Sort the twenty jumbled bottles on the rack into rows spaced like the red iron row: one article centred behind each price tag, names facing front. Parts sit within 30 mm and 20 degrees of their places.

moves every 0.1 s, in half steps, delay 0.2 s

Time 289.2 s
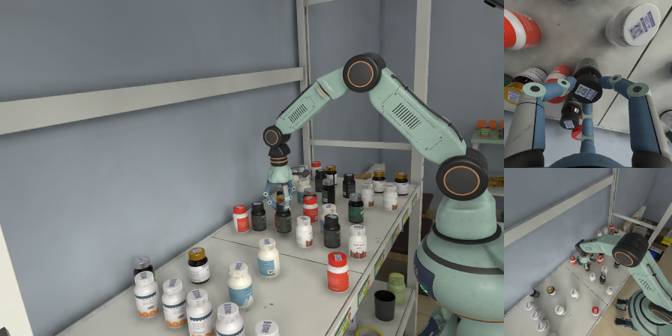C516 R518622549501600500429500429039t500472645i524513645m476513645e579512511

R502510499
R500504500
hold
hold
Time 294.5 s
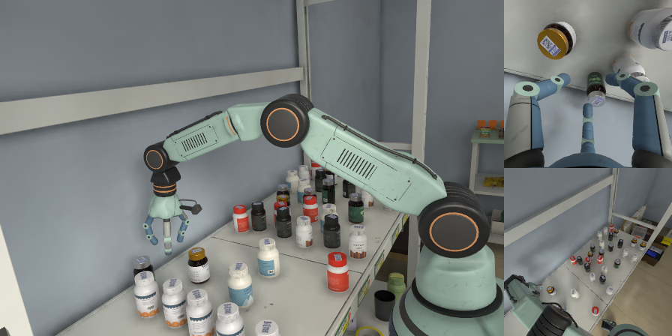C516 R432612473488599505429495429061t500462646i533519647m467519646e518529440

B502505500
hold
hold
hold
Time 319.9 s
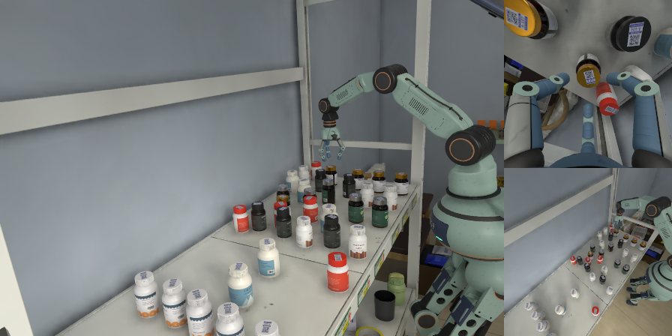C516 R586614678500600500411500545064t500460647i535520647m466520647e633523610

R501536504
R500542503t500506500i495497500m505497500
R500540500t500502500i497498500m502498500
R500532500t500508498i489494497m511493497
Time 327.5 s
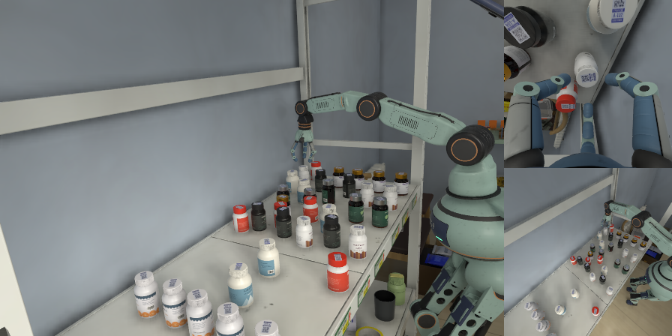C516 R554614683493599508430489570060t500462646i533519647m468519646e619550616

R500510503
R501522504
R501532504499500498500
R501536502t500505500i495497500m504497500
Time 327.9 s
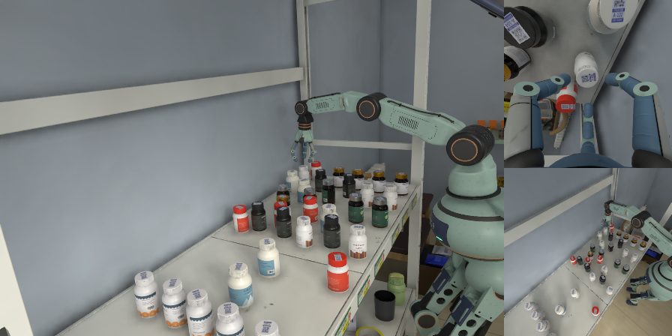C516 R554616683493599508430489570060t500462646i533519647m468519646e619550616

R500534500499500498500t500511500i490494500m510494500
R500528500t500508500i493496500m507496500
R500520500t500505499i493496498m507496498
R500512500t500511496i484491493m515491494
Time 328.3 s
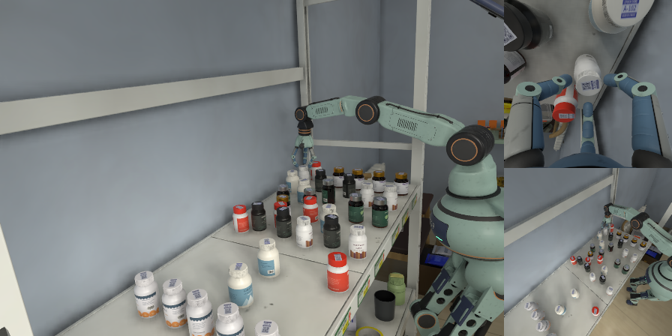C516 R554624684494600507430491570043t500471646i526515647m474515646e618554617

Rt500518493i477487488m522487489
Rt500518493i477487489m522487489
Rm522488489
R500498500
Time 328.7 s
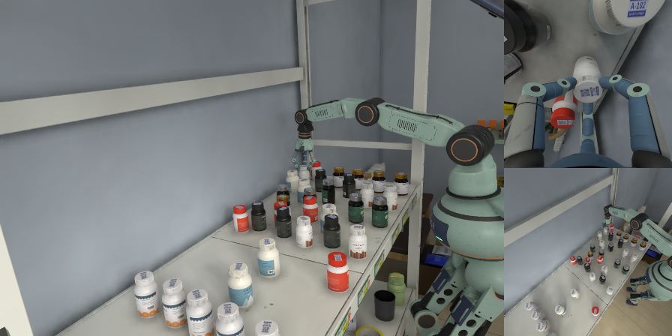C516 R554625684494600507430491570037t500473645i523513645m477513645e618555617

R500484500
R500466500
R500458500
R500462500
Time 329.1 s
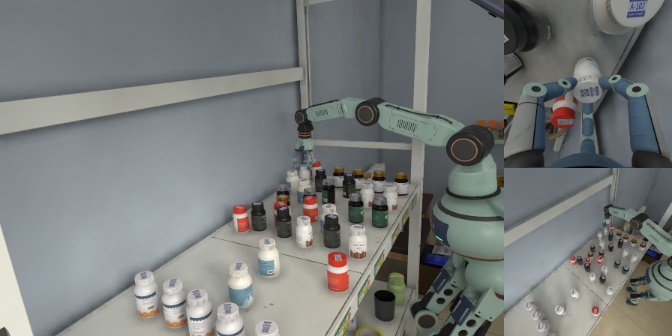C516 R554622684494600507430491570037t500473645i523513645m477513645e618553617

R500476500
hold
hold
hold
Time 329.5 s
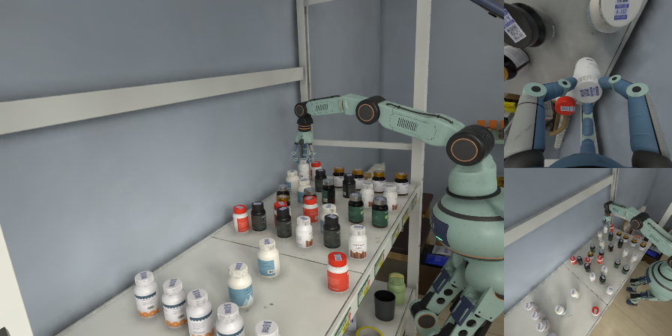C516 R554616684494600507430491570037t500473645i523513645m477513645e618553617

R500482500501508502500
R500460500503516505500
R500434497503530508500
R500414497503544510500
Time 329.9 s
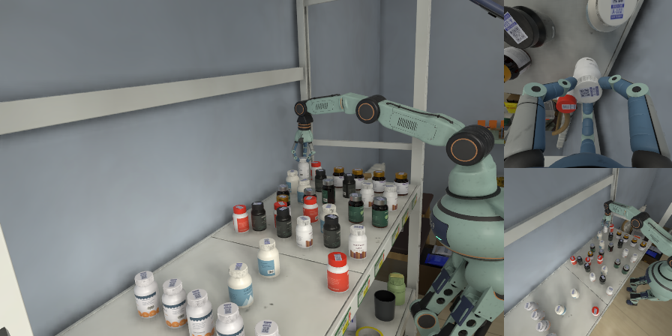C516 R554610684492599509436488576037t500473645i523513645m477513645e619549616

R500398493502558513500
R497396485502568513500
R486430456495572506500
R475472427486574500500
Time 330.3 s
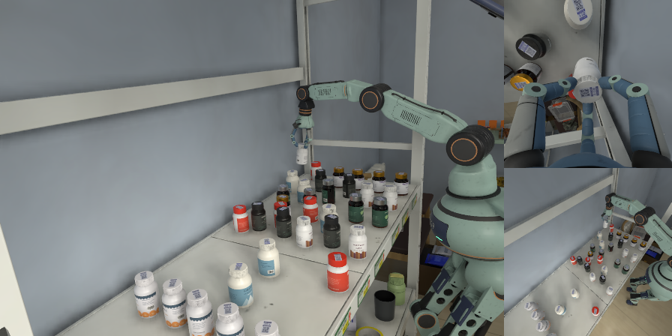C516 R554591682488598514471483594037t500473645i523513645m477513645e621538612

R467494413482576496500
R469498412485576493500
R471500410489576491500
R472502412490576493500
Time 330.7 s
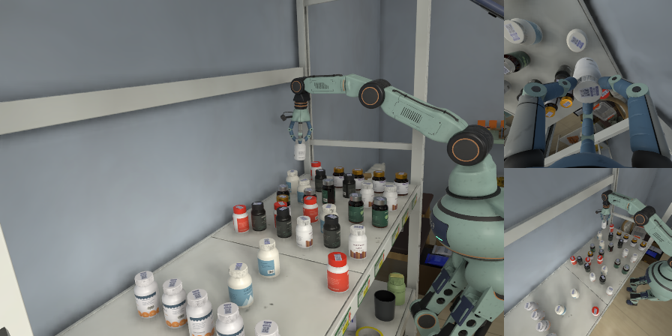C516 R548588662498600507534494594037t500473645i523513645m477513645e617536605

R474518423494576495500
R480538438499574496500
R491570463499574496500
R497594485500574497500
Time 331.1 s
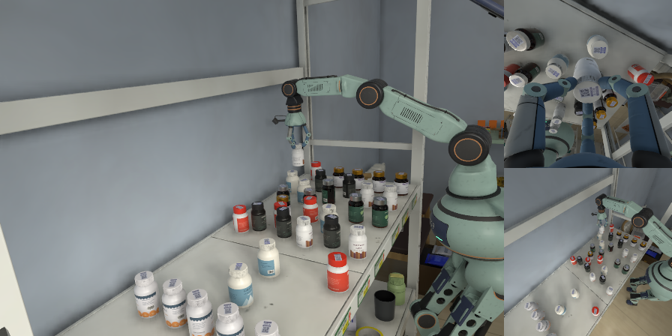C516 R543592647504600503575495566037t500473645i523513645m477513645e613534597

R498604497502566496500
R499596498503554498500
R499580498502542499500
R500562500502530499500
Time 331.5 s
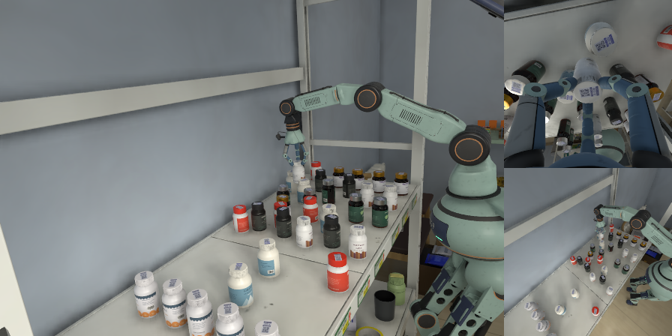C516 R543615645508600501598492518037t500473645i523513645m477513645e610539597

R500546500502516499500
R500532500
R500518500
R500510500501500502500
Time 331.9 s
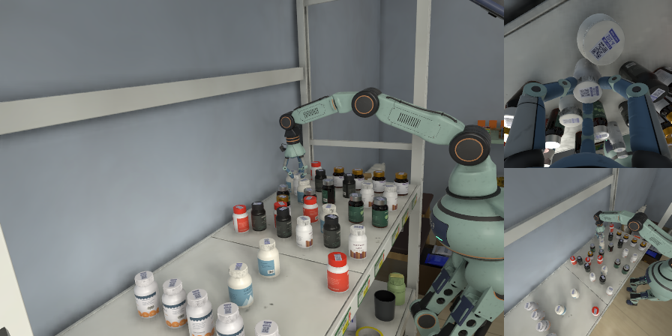C516 R543624645509600500599491508037t500473645i523513645m477513645e608543598

R500504500
hold
hold
Rt500513495i483491493m517491493
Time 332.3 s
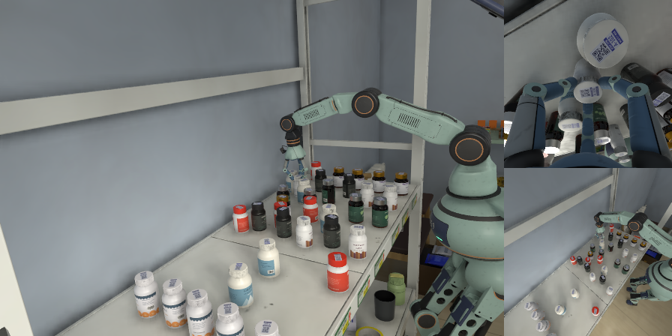C516 R543625645508600501599492508037t500473645i523513645m477513645e608543598

R500500500t500504498i494497498m506497498
Rt500499500i501500500m499500500
R498500501t500497500i502501500m497501500
R498490501t500495500i504502500m496502500
R502480499t500491501i508505500m492505501
R507464493
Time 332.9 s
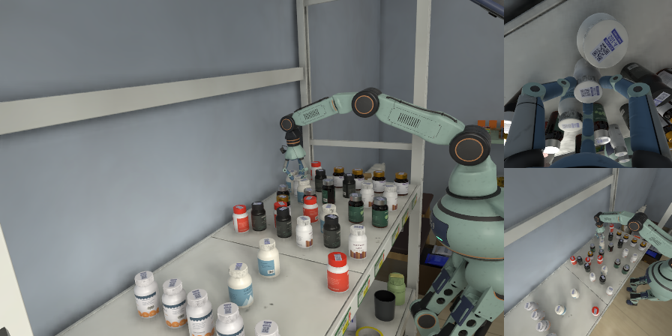C516 R543625645508600501599492508042t500471645i525514646m475514645e608542598

R517454483498498501500
R541460461498496504500
R563472440499494506500
R575484429499492506500
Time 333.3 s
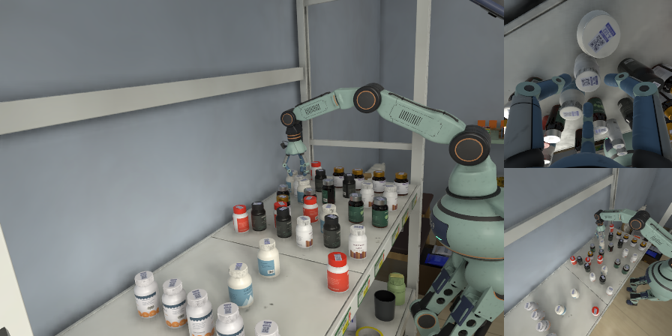C516 R546617642507600500599493509059t500463646i533518646m468519646e613531594

R575494429499490506500
R569498434499492506500
R560500443498494504500
R546500455498496501500
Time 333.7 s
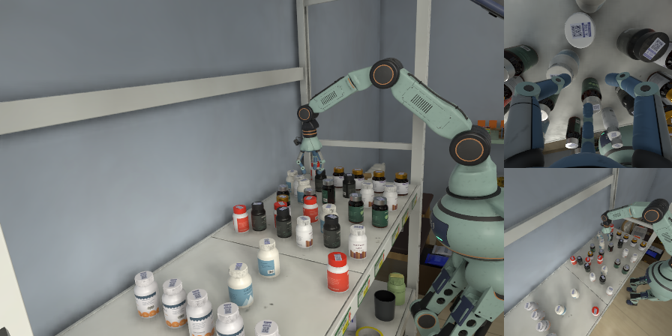C516 R562614627502600501599498515059t500463646i533519646m468519646e626511583

R534500466
R521502481500498500500
R510500490
hold
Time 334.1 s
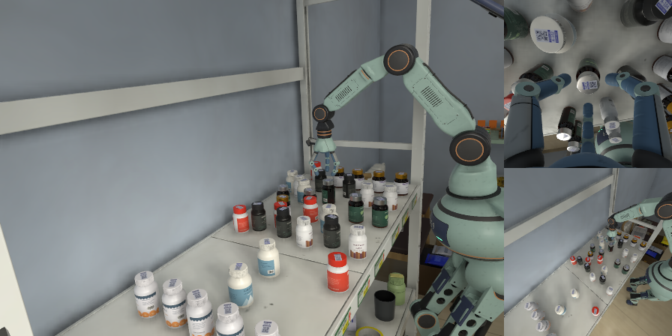C516 R571614618500600501598500518059t500463646i533519646m468519646e632504578

R502500499
hold
hold
R500514497
R501530494t500505500i496498500m505497500
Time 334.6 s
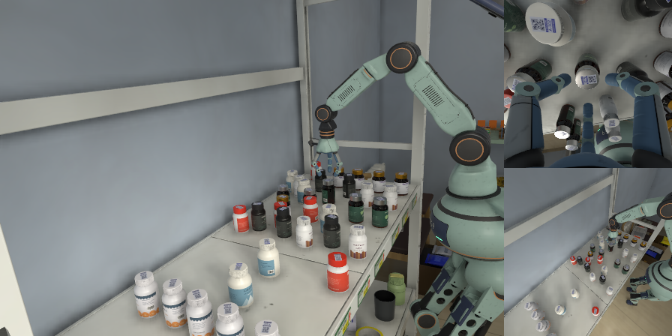C516 R572614618500600500598500518059t500463646i533519646m468519646e633504578

R502538496t500501500i499499500m502499500
R502538499t500508498i490495498m510494497
R500528500t500504500i497498500m504498500
R500518500i497499501m503498501
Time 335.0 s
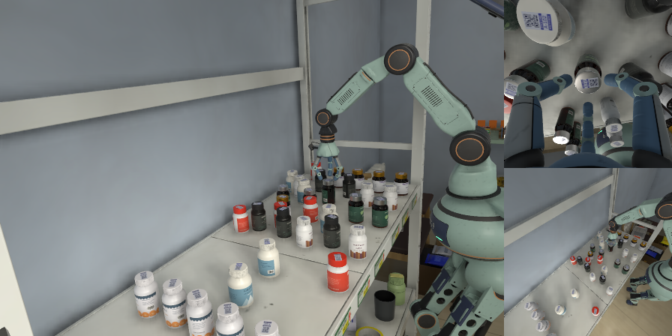C516 R573621617500600500598500518054t500465646i531518646m470517646e630506579

R500510500t500497501i503501501m501499501
Rt500503499i496497499m504498499
Rt500512496i485491494m514492494
R500496500t500520493i476487490m521488489
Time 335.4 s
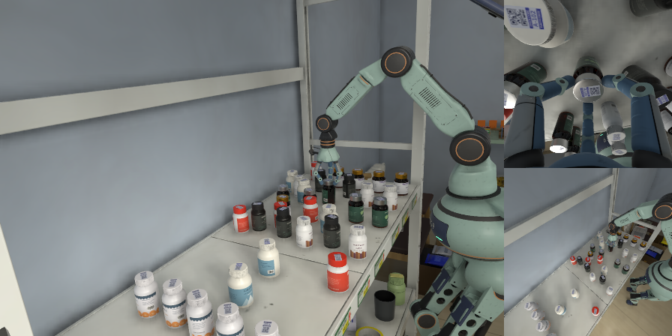C516 R572624617500600500598500518047t500467646i528516646m475515646e629507580

R500482500t500519493i477487489m521488489
R500466500m520488490
R500458500i479486490
R500460500
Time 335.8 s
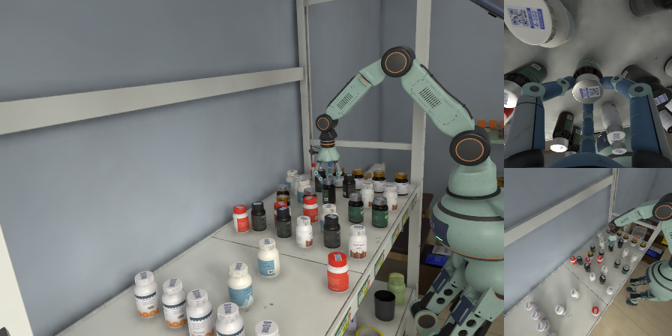C516 R572622617500600500598500518039t500471646i524515645m478513645e631506579

R500476500
hold
hold
R498500494498490501500
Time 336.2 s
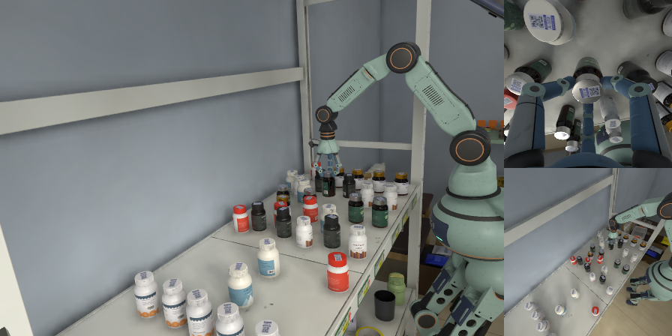C516 R572615617500600501598500518039t500471646i525515645m479513645e633504578

R498500487498476501500
R497500482500460500500
R497498478500448500500
R494498475500436500500
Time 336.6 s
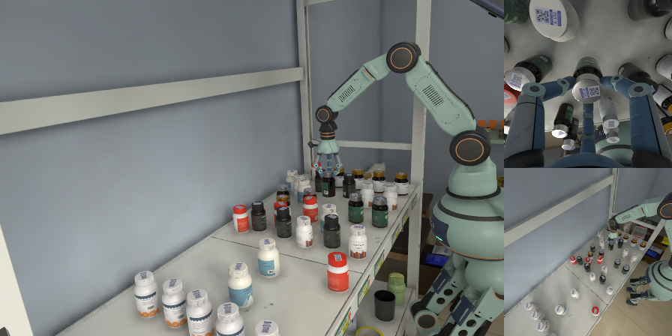C516 R572615615500600500595500530039t500471646i525515645m479513645e633503577

R495500472500428500500
R496500473499426498500
R494500475499426498500
R494500477498426501500
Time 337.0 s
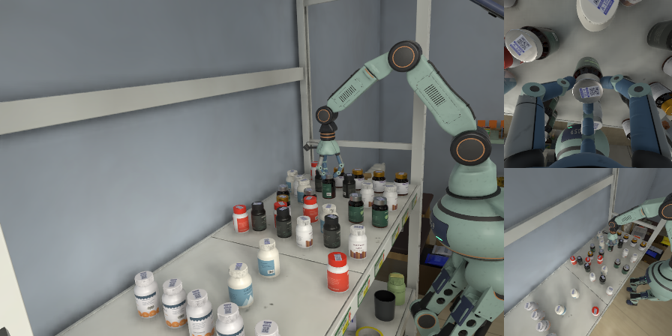C516 R571615609500600500569500573039t500471646i525514645m479513645e633503574

R497500478498426501500
R497498478500424500500
R495498479500426500500
R495500479500426500500
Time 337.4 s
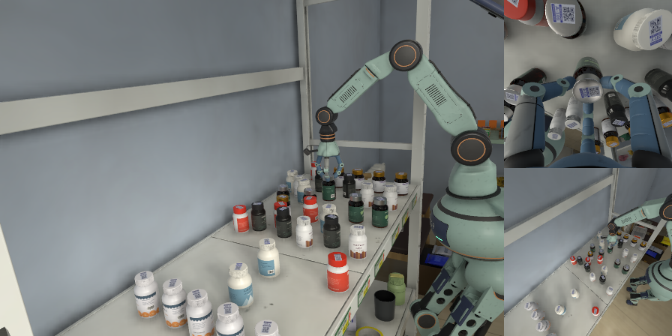C516 R570615604500600500511500599039t500471646i525514645m479513645e633502572

R496500481500426500500m518488491
R498500480498424501500
R498500480497424500500
R495500479500424500500
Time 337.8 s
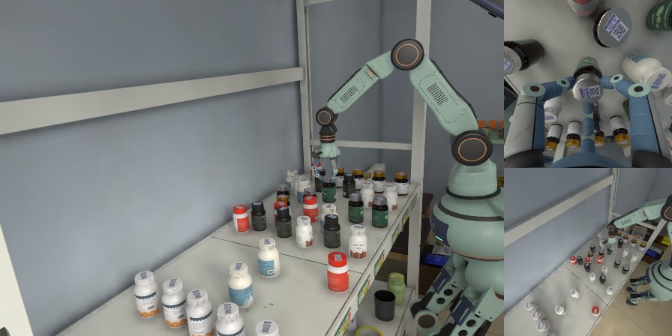C516 R569615599500600500456500590039t500471646i525515645m479513645e634501570

R493500480500426500500
R496500481500426500500
R496502481500424500500
R495502479500426500500
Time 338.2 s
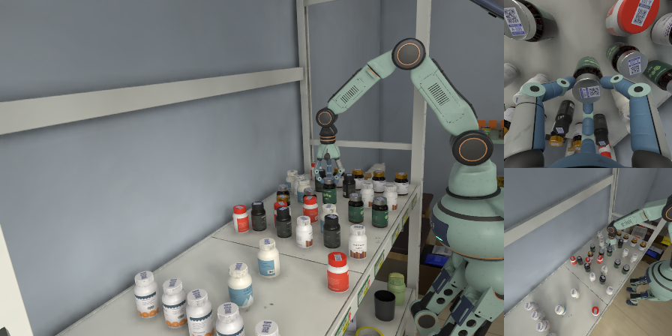C516 R569615595500600500418500557039t500471646i525515645m478513645e633501569

R497502478500426500500
R497504478500426500500
R495504476497424500500
R495506476497424500500
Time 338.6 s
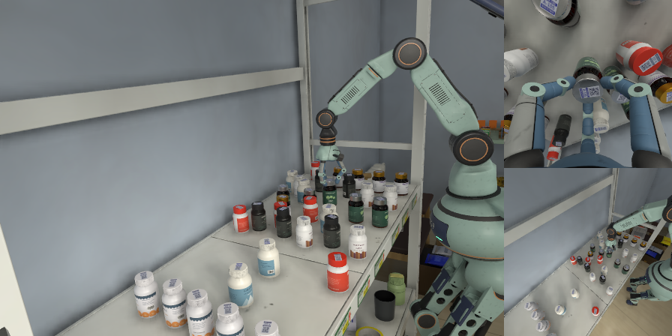C516 R568616590500600500400500496039t500471646i525515645m478513645e633501567

R495508476500426500500
R495510476500432500500i480485490
R495512479500442500500
R497514485500452500500
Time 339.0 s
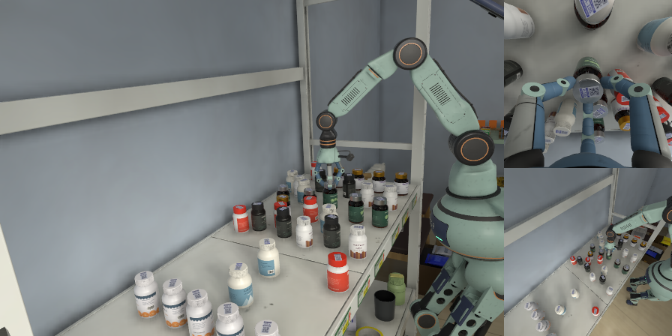C516 R567617585500600500414500449039t500471646i525515645m478513645e632501565

R499518491500462500500
R499520496500476500500
R500522497500488500500
R500516500
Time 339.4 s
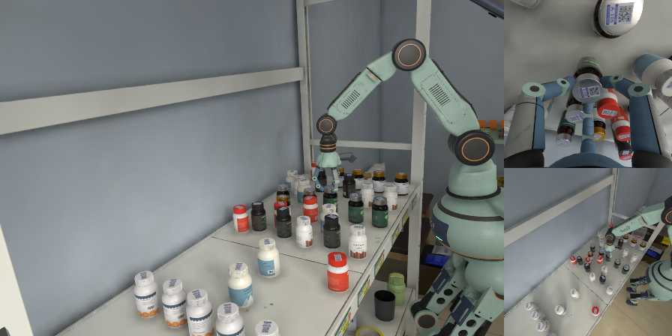C516 R566621582500600500436500423039t500471646i525514645m479513645e630503565

R500510500
hold
R500502500
hold
